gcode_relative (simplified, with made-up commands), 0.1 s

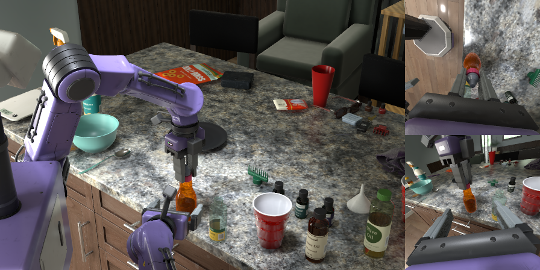R 368 233 130, 29 92 -27, 96 -30 1, 94. L 393 373 136, 0 0 -100, 77 64 0, 30. Camera 360 -845 918, 6 87 -48, 100 -7 -1

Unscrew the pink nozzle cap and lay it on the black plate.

T1 G91 G1 X1.0 Y18.1 Z-12.3 A-0.1 B0.1 C-0.3 S94.0
T2 G91 G1 X0.0 Y0.0 Z0.0 A0.0 B0.0 C0.0 S19.7
